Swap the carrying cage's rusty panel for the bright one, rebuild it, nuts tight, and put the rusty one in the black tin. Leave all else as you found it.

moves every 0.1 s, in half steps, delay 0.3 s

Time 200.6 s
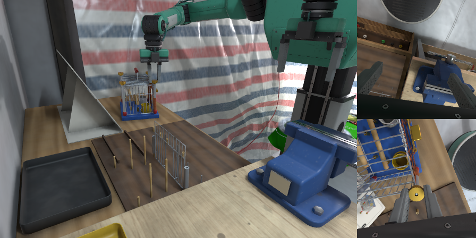C523 R475554482500600501594500533024e506485568 L578526390500600500559500420110e614482305

R504496499500384500490
R504496499500382500500
R504496499500382500500
R504496499500382500500
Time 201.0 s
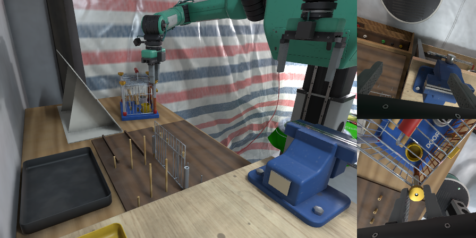C523 R475554481500600501534499594024e506485568 L578526390500600500559500420110e614482305

R504496499500382500500
R504496501500380500500
R504496501500382500500
R504496501500382500500e496496495
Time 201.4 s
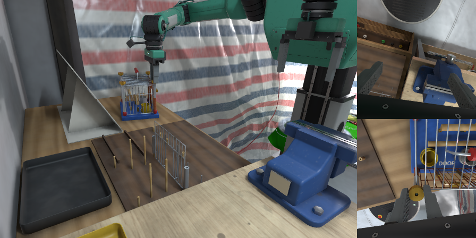C523 R475554481499600501448499586024e506486568 L578526390500600500559500420110e614482305

R504496499500380500500
R502496499500384500500
R502496499502382499500
R502496499502382499500
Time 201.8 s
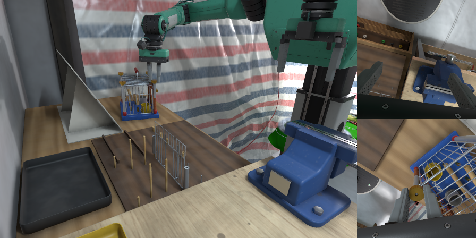C523 R475554481499600500401499512024e507485568 L578526390500600500559500420110e614482305

R502496499500382500500
R503498501500382500500
R503496501500384500500
R502496499500384500500
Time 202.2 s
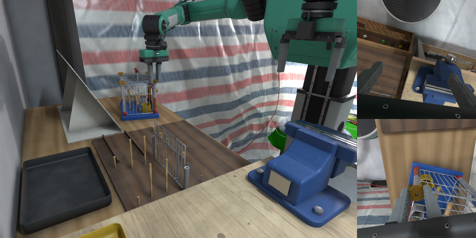C523 R475554481499600500428500431024e506485568 L578526390500600500559500420110e614482305

R502496499500382500500
R502498499500380500500
R502498499500382500500
R502496499500390500500e494494494
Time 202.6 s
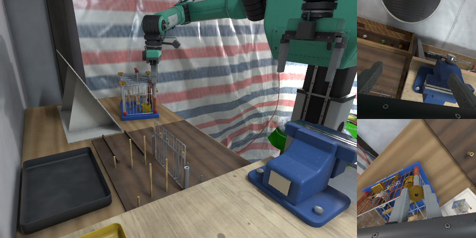C523 R475554481499600500508500400024e507485568 L578526390500600500559500420110e614482305

R502498499500432500500
hold
hold
R504498499500500500500
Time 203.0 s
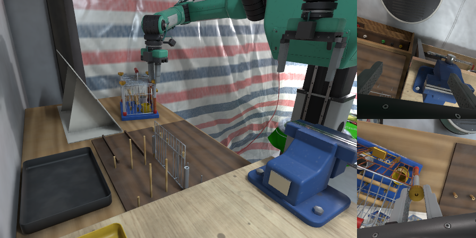C523 R475554481500600500582500442024e506484568 L578526390500600500559500420110e614482305

R504498499500508500510
R504498499500550500508
R502498499500594500500
R503496501500614500500
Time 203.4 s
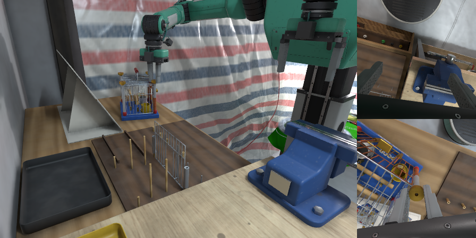C523 R475554481500600500587500451024e506484568 L578526390500600500559500420110e614482305

R504496501500616500500
R504498501500618500500
R502498499500618500500
R502498499500618500500
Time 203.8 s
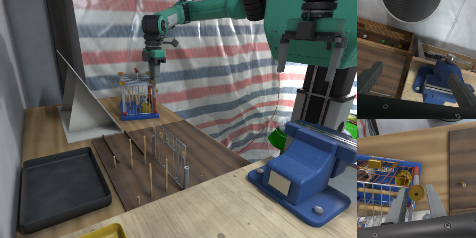C523 R475554481500600500546500411032e506484568 L578526390500600500559500420110e614482305

R504498499500618500500
R504498499500616500500
R502498499500618500500
R503498501501616502500
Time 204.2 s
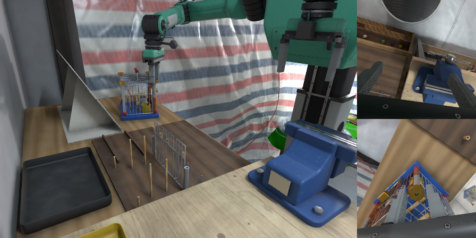C523 R475554481500600500458500409032e506485568 L578526390500600500559500420110e614482305

R504498501501618502500
R504496499500618500500
R502496499500618500500
R502498499500618500500
